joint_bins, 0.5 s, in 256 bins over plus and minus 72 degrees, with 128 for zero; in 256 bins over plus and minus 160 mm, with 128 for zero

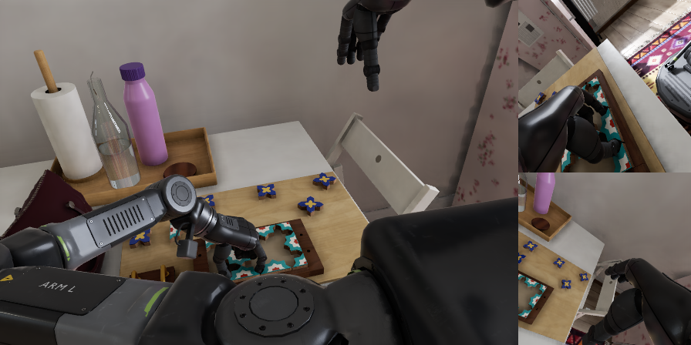R joints 130 14 -77 97 -93 102 -98, 437 22 409, 0 0 -100, 100 0 0, 96, tips 15 -12 123, 21 106 124, 4 106 125, -13 107 122, -28 104 102. L joints 86 69 -97 109 113 -52 -59, 404 235 37, -1 -1 -100, -7 100 -1, 28, tips 16 -17 124, 16 -76 125, 7 -45 63, -11 -43 56, -22 -42 51. Torso joints 205. Base. Camera -105 247 621, 82 -9 -57, -15 -99 -6

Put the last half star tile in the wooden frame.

128 128 128 128 128 128 128 255 128 128 128 128 128 128 128 128 128 128 128 128 128 128 128 129 129 129 129 128 126 129 81 128 128 128 128 128 128 128 129 135 128 130 132 128 129 133 128 128 128 128
